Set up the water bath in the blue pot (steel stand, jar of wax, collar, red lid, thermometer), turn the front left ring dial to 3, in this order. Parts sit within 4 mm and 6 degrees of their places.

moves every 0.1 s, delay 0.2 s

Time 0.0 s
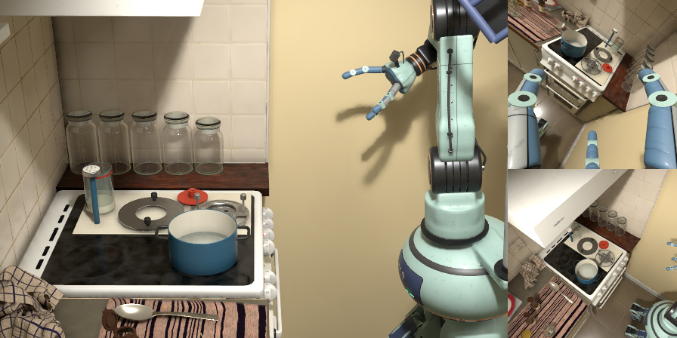C526 R575669703418552475475507597142t500418647i571541647m429541647e610597643

hold
B503498497
B512492491
B523483482
B532475475
B539470469
B542468466
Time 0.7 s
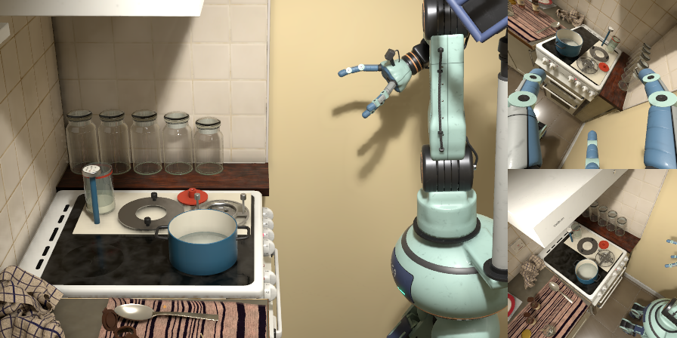C526 R571668708417552479479507598142t500418647i571541647m429541647e605597646

B542468465
B538471469
B532475474
B523482482
B511492491
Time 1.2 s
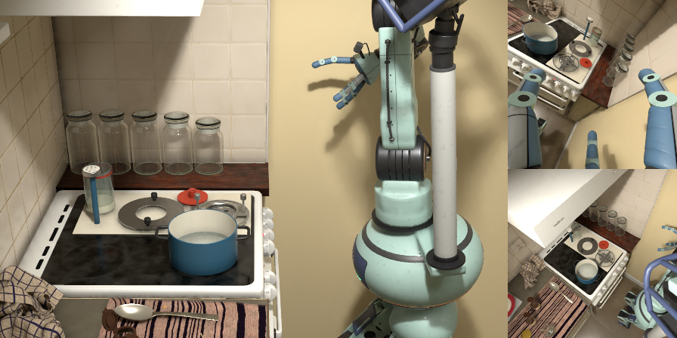C526 R554669727415552489491507599142t500418647i571541647m429541647e582597660

hold
hold
hold
hold
hold
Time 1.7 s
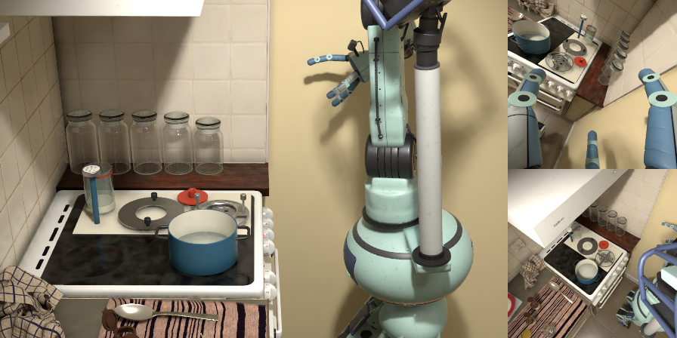C526 R552669730415552491493507600142t500418647i571541647m429541647e575597665

hold
hold
hold
R498501500499500499500t500501500i499500500m501500500
R491508500496500495500t500512500i490494500m510494500
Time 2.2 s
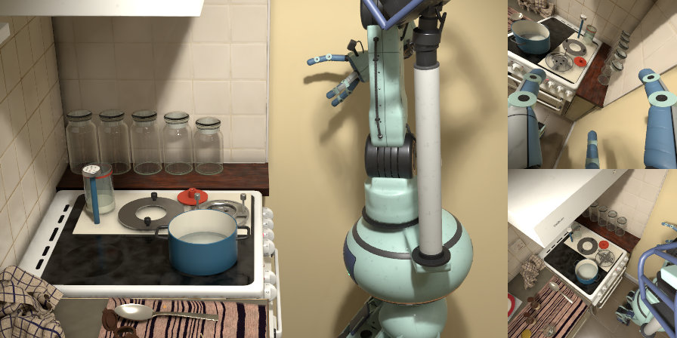C526 R552669730415552491493507600142t500418647i571541647m429541647e575597665

R482516500492500490500
R469525500489501483500t500511499i491495499m509495499
R459531498487503478500t500507499i491495499m509495499
R453531495490506477500t500506500i490495500m510495500
R450526494494508478500t500505500i490494500m510494500
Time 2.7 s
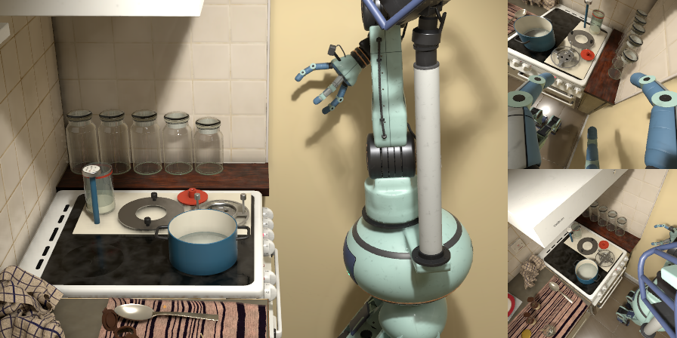C526 R542678730427566483497522598122t500431647i560534647m440534647e575597665

R447518490498509482500t500505500i489494500m511494500
R444512487501510486500t500507500i490494500m510494500
R446505483503509492500t500508500i490494500m510494500
R446499479504509496500t500509500i490494500m510494500
R448493475504509500500t500509500i490494500m510494500
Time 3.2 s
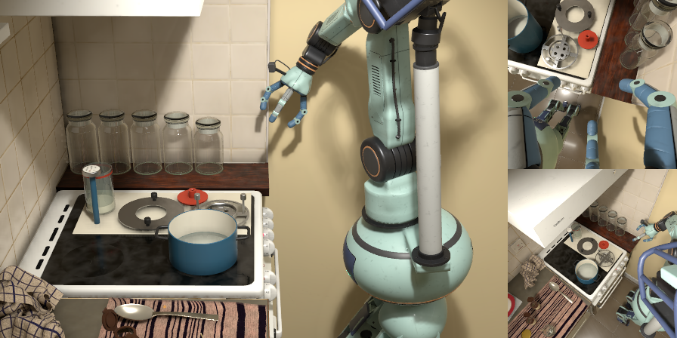C526 R515689725451586487520526595092t500441646i544526647m456526647e576597662

R450489471504508503500t500509500i490494500m510494500
R455486468503507506500t500510500i490494500m510494500
R458483466501506508500t500512500i490494500m510494500
R461481464500505509500t500512500i494497500m506497500
R463479461499504509500t500512500i496497500m504497500
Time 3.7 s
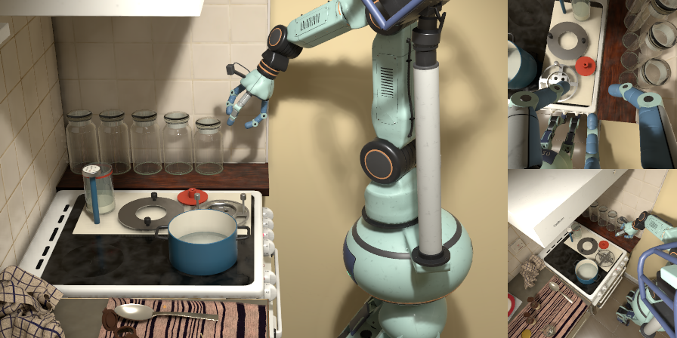C526 R488685711448585500533520592059t500456647i530517647m470517647e580597659

R466477458497504510500t500512500i497498500m503498500
R470477458496503511500t500502499i495497498m505497498
R476478461496502510500t500508497i485491494m515491494
R482481466496501508500t500503499i497498499m503498499
R487485473496501506500t500511497i491495496m509495496
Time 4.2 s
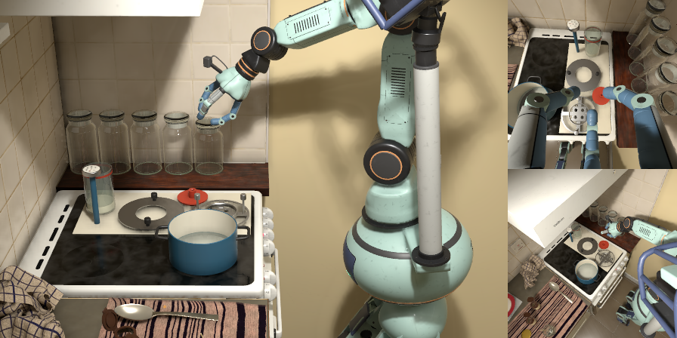C526 R470673690434575502536529589038t500470646i522513646m478513646e586596659

R492490483497501505500t500500502i507504503m493504503
R496495491t500501500i499500500m501500500
R499498497t500496502i507505503m493505503
Rt500498501i505503502
hold
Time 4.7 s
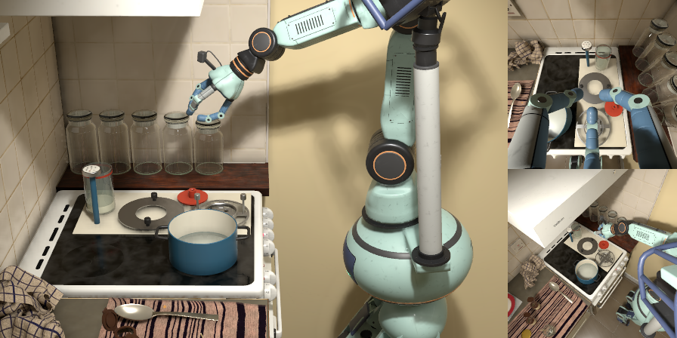C526 R464667679428570500535536586027t500476645i518510645m482510645e589596660

R500501500
R500504500
R500509500e500509500
R501515500e501517499
R502519500e501523499
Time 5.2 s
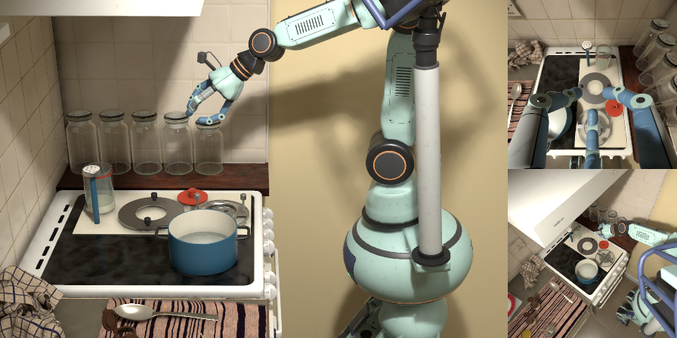C526 R464668679428570500535537586036t500474646i522513647m478513646e589596660

R501519500500500500500e500522500
R499526500e498522500
R499526500e498521500
R500521500e500520500
R500519500e500520500
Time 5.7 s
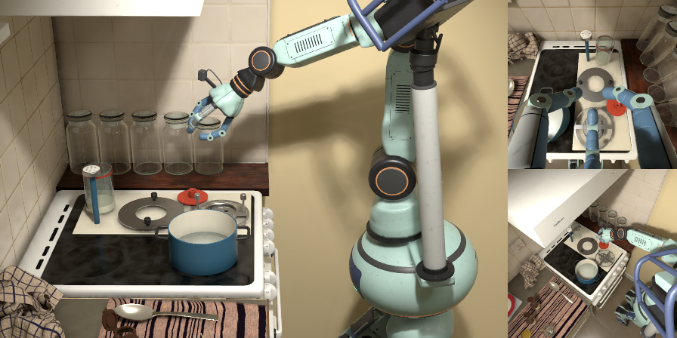C526 R464681679429570499535536586036t500474646i523513647m478513646e589607660

R500520500e499520500
R499519500e500519500
R499520500e499519500
R500520500e499520499
R500520501e500520499
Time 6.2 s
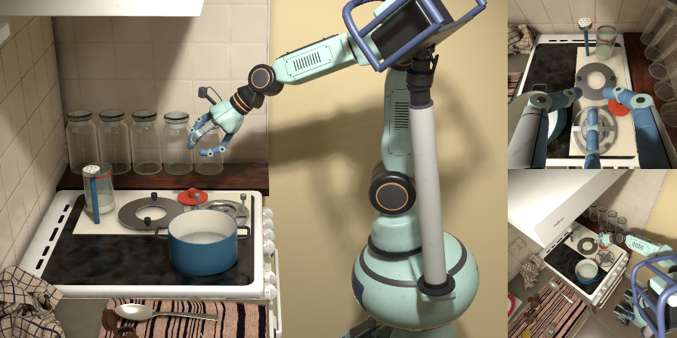C526 R464692679429570499535536586036t500474646i523513647m478513646e588618660

R500521501e499521499
R499521500e499520499
R499521500e499520499
R500519500e500520499
R500520500e500521498
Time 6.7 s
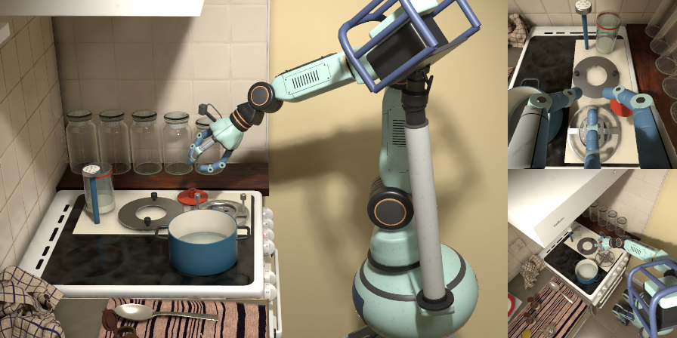C526 R464703679429570499535536586036t500474646i523513647m478513646e588629660

R500520500e500522498
R500521500e500523498
R500520500e501523497
R500516500e502523497
R501511500e503520497
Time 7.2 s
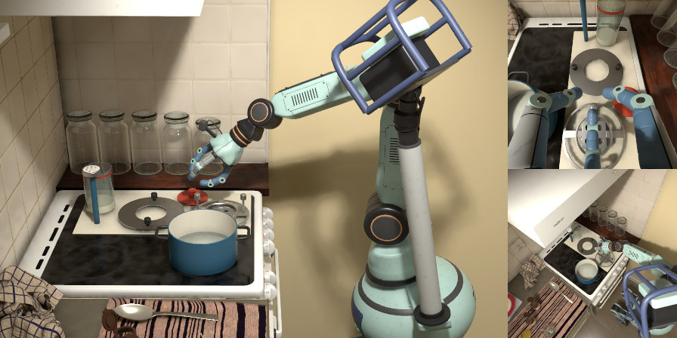C526 R464714679429570499535536586036t500474646i523513647m478513646e588641659

R501505500e503511498
hold
hold
hold
hold
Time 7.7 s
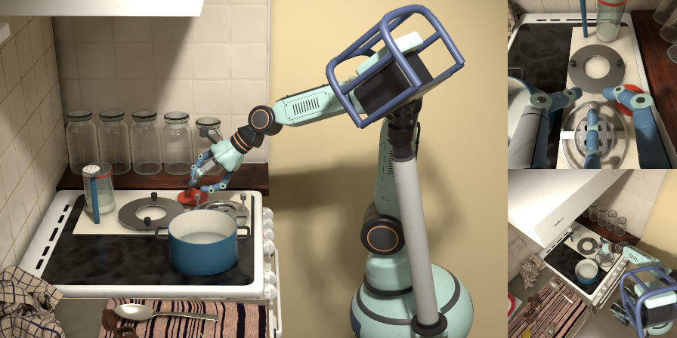C526 R464718680428570500535536586036t500474646i523513647m478513646e589649658

R500501500
R501504501
R502509502501500500500m499500500
R502516502t500504499i494496498m505497499
R502520501t500502500i498499500m501499500
R501521501t500506498i492495497m507495497
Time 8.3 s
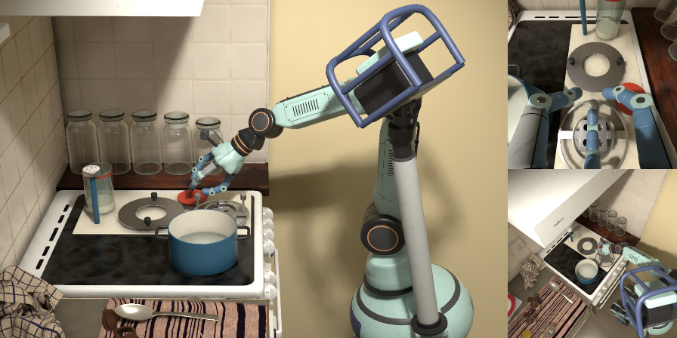C526 R465720680428570500535536587036t500474646i522513647m478513646e588648658

R500519501t500499501i501501501m499500501
R500514500t500499501
R500508500
hold
R500501500
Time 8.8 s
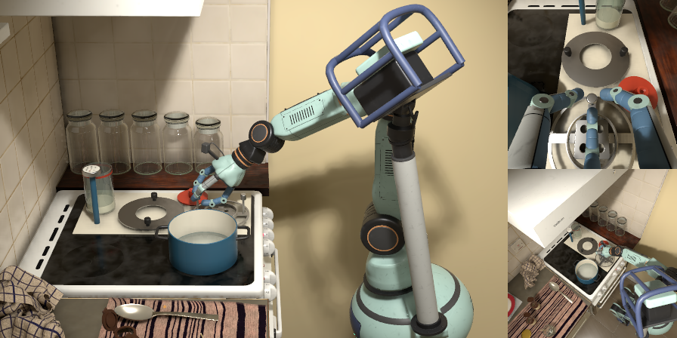C526 R465729680428570500535536587030t500476647i519511646m480511646e585648659

hold
Rt500505500i496497500m504498500
hold
Rt500505500i496497500m504498500
Rt500505500i495498500m504498500
Rt500505500i495498500m504498500
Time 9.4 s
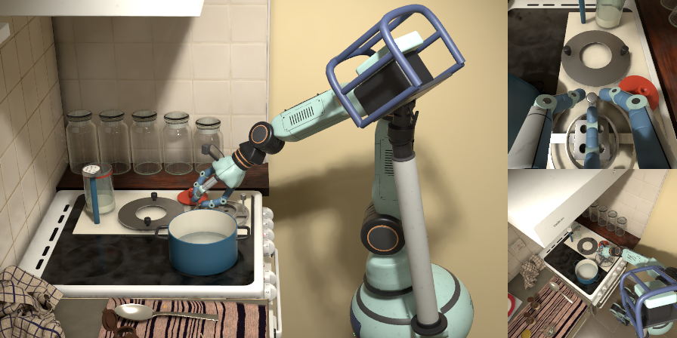C526 R465730680428570500535536587024t500480647i517510647m482510647e585648659

Rt500505500i495498500m504497500
Rt500501500i500499500m505497500
Rm505497500
Rt500499499m505497500
Rt500505498i494496497m505498498
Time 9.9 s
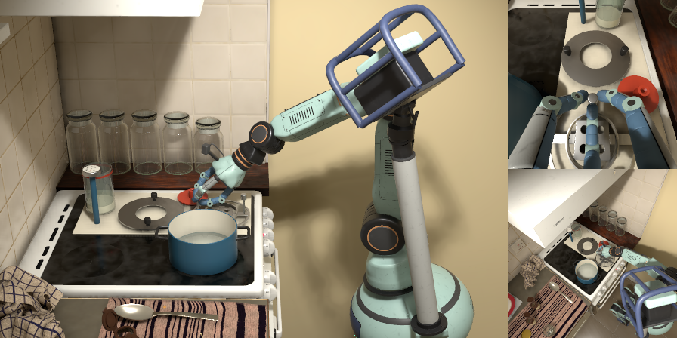C526 R465730680428570500535536587015t500484647i514509647m488507647e585648659

Rt500514494i483491491m513492491
Rt500519491i477487486m518490487
Rt500517491
Rm515491489
Ri480487486
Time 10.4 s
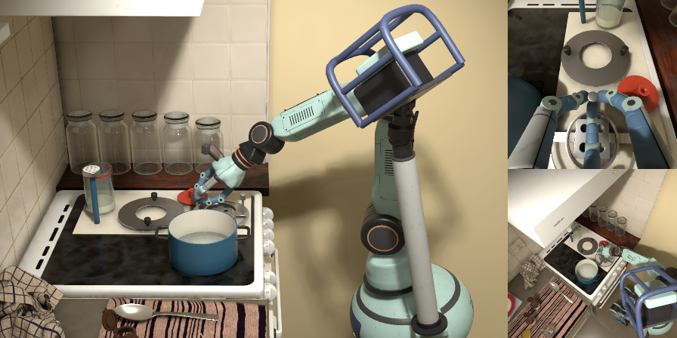C526 R465730680429570500535536587010t500486647i513508647m492505645e585648659

hold
hold
R500494499500500499500
R499487499501500498500i481486487m515492491
R499476499502500496500
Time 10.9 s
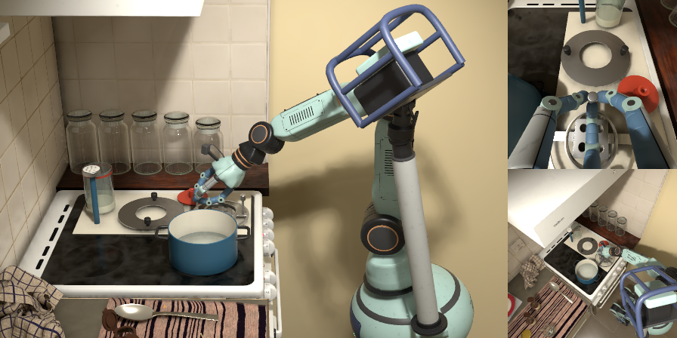C526 R465730680429570500535535587009t500486647i512508646m492504645e585648659

R499466498502500493500
R499460496502500492500t500518490i480483485m519490487
R498459491502500493500t500520489i477481482m521488484
R496463479501500496500t500522487i475479480m523487482
R494470467
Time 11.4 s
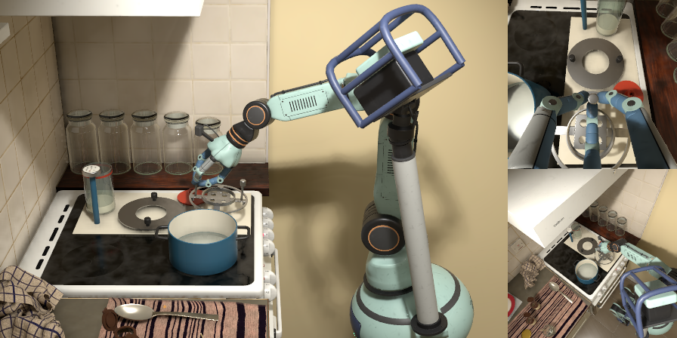C526 R465714679437577503538529588009t500487646i511509646m492504646e587648659

R492482458500499499500
R491490453i476479480m523488483
R491496452
R491499451
R492500454
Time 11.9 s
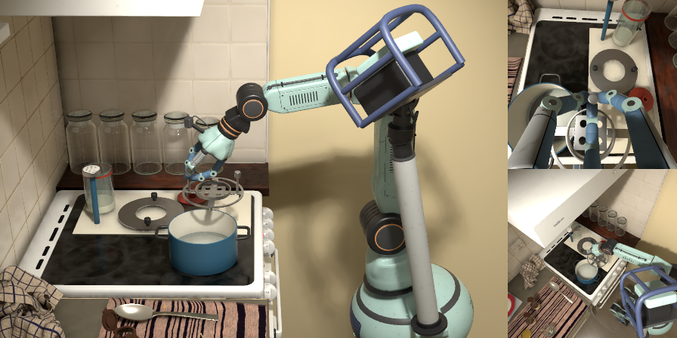C526 R461703659439579503539526588008t500487646i511509646m492504645e586648665

R493500458
R494500466i476478479
R495500473
R497500482
R499500489i477478480m522489483
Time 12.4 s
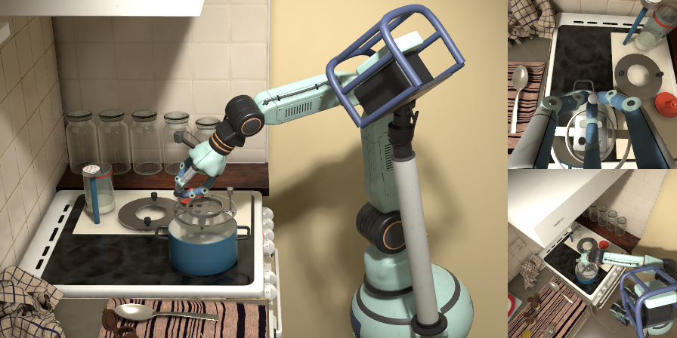C526 R457702637439579504539526588008t500487646i511509646m492504645e576649668

R500500495
hold
hold
hold
R499506503498500499500
R498512505496500499500
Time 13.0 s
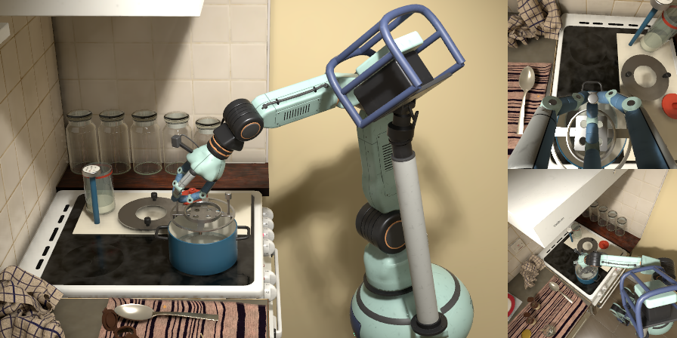C526 R457702633439579503539527588008t500487646i512508646m492504645e574649667

R499514504i477477479m521490484
R500514501
R501520500
R501526500
R501528501
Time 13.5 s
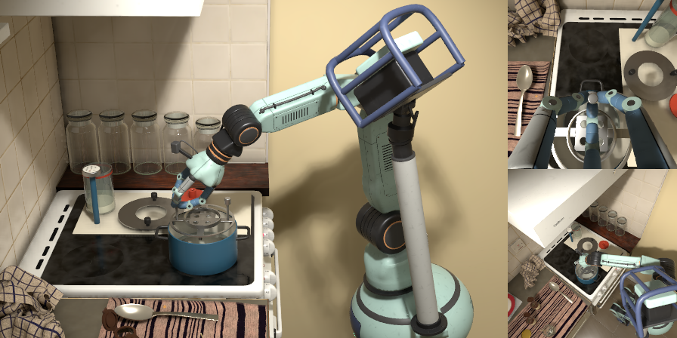C526 R456708634439579500539530587008t500487646i512508646m493504645e574649667

R500528501
R500526500
R501521500t501522487i477476479m520490485
R501516500
R501512500
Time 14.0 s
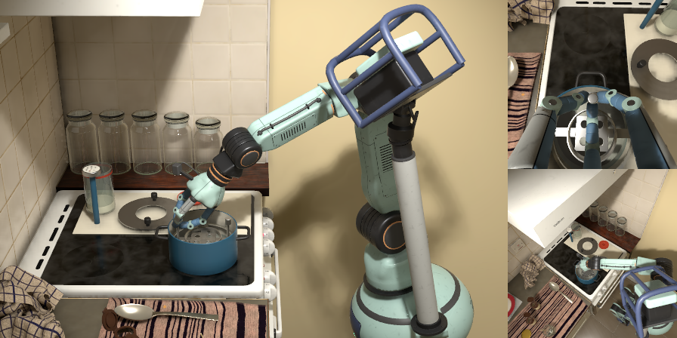C526 R456723634439579500539530587008t500487646i512508646m493504645e571650666

R500509500
R500506500
Rt501522487m520491486
R501501500
hold
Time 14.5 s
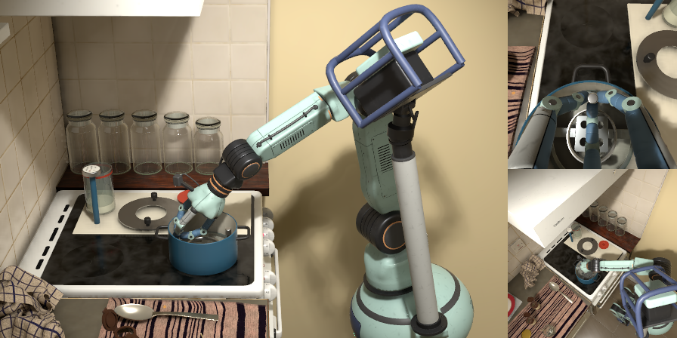C526 R456729634439579500539529587008t500487646i512508646m493504645e570650665

hold
R500500500t501517490i480484485m515493490
Rt500506497i494493496m505498497
Rt500499500i501500500m499500500
Rt500497500i503501500m497502500
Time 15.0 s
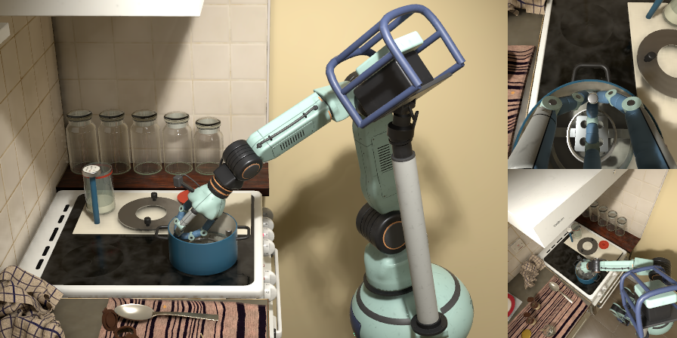C526 R457730634439579500539530587008t500487646i512508646m493504645e570650665

Rt500495500i504502500m496502500
Rt500492500i507503500m490506501
hold
Rt500497500i503501500
hold
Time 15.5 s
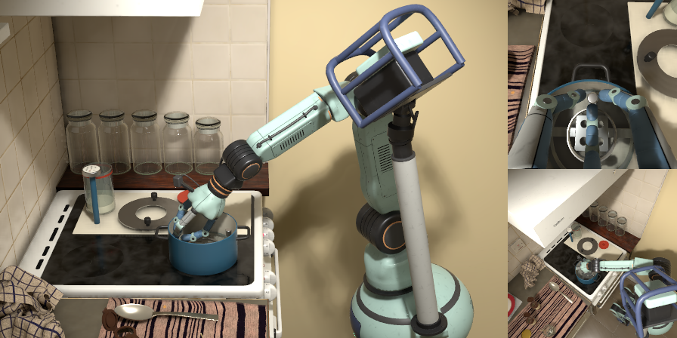C526 R457730634439579500539529587023t500479647i518511647m485508646e570650665

hold
R500492500
R501482500t500494500i507503500m494503500
R500468503501498501500t500482500i519510500m484509500
R497458507502496502500t500474500i526514500m475515500
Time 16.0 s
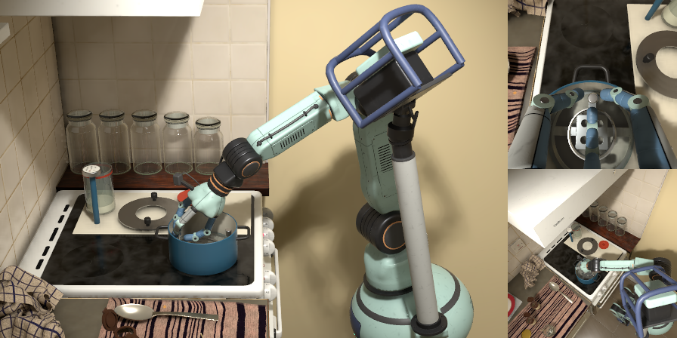C526 R457727634439579500539529587029t500477646i519512646m481511647e570650665

R487460516505492503500t500466500i531518500m469518500
R476468525508487504500t500474500i523513500m476514500
R469472531510484505500
R468475533511483505500
R468478534511482506500m498501499
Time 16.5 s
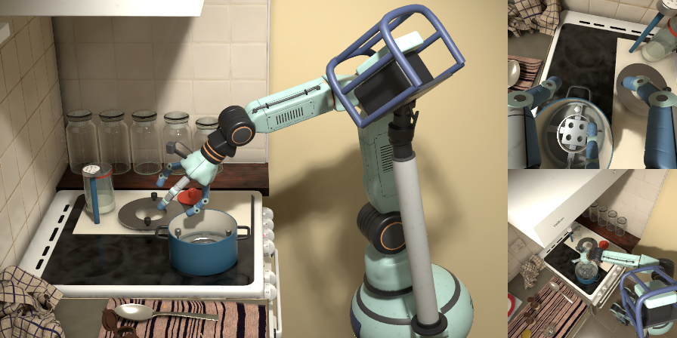C526 R450708642436577497524523594107t500438647i553531647m447530647e573649666

R467480535511482506500
R467484535512482506500
R465489536513481507500
R464494538513480507500
R463498539512480507500
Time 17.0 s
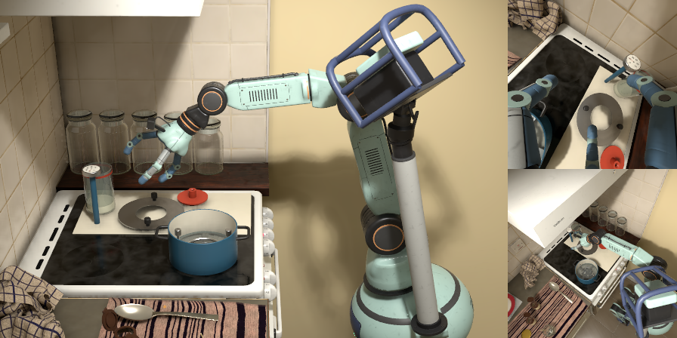C526 R432697660431571490489504599113t500435647i556532647m444532646e563652664

R464502537512480507500
R464505537512480507500
R465508537512481507500
R465511536512482506500
R469511531511484506500
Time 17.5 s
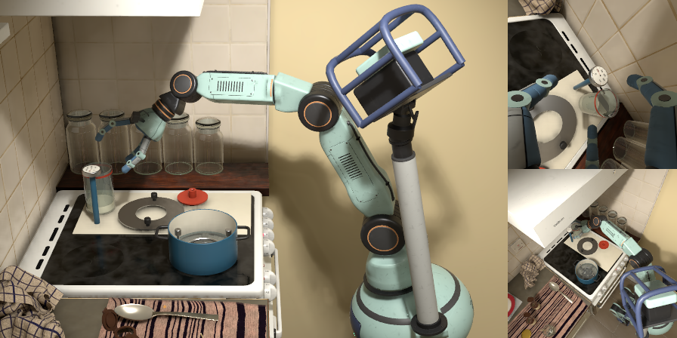C526 R412697680429566478454480587114t500435647i556532647m444532646e542660670

R474510526509486505500
R482506519506490504500
R489504511503494502500
R495501505502497501500
hold
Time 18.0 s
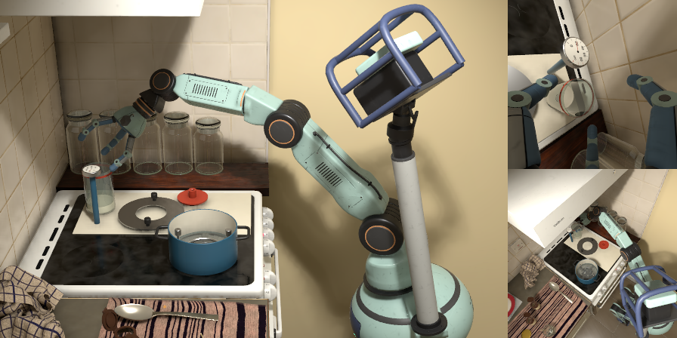C526 R398702694430565470437463568114t500435647i556532647m444532646e523677683

hold
hold
hold
R498504499t500502500m501500500
R496509498t500506500i495497500m506497501
R493515496t500502500i498499500m502499500
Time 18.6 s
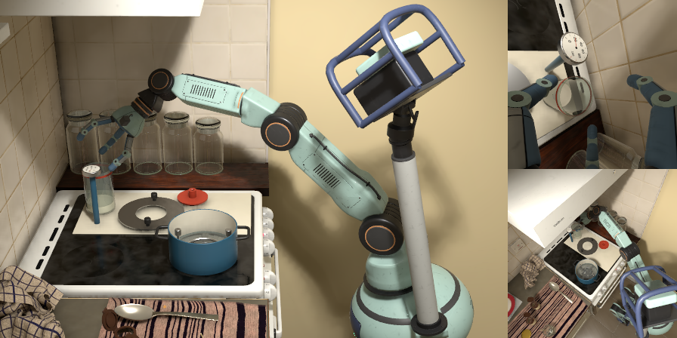C526 R397702695430565470436462567114t500435647i556532647m444532646e521680684

R491518495499500501500t500503500i496498500m505497500
R491519496t500498500i501501500m498501500
R492517497m498501500
R495512497
R497507498
